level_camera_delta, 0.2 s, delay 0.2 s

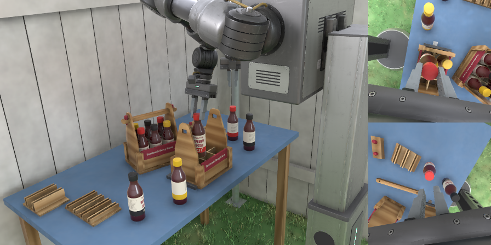R 199 460 1600, 0 100 0, 99 0 -13, 18. L 25 468 1231, -17 97 -20, -76 0 65, 30. Base. Camera 741, -2 37 93, 100 5 0

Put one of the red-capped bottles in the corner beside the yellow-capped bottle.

R500500499 L496513494500500500470 B500500500
